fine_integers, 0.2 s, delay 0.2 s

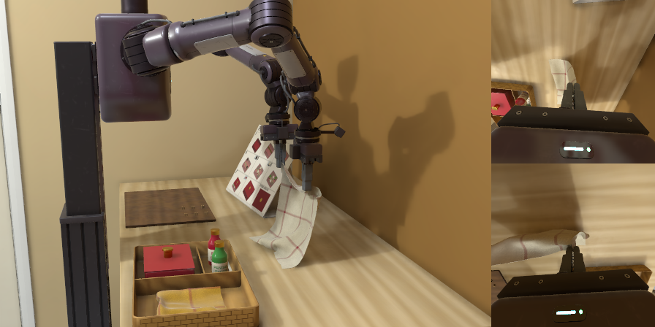R 481 -177 209, 0 0 -100, -1 -100 0, 2. L 477 61 223, 0 -14 -99, 100 -1 0, 2. Base. Camera 5 -1583 573, 21 96 -20, 98 -22 -1
48120,-17743,20896,31397,-85,-49,199,47660,6101,22299,21612,21364,-1535,172,0,0,0

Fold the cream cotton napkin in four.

52542,-17702,17283,31401,-76,24,384,52238,6046,18043,21593,21332,-1489,331,-17,2,0
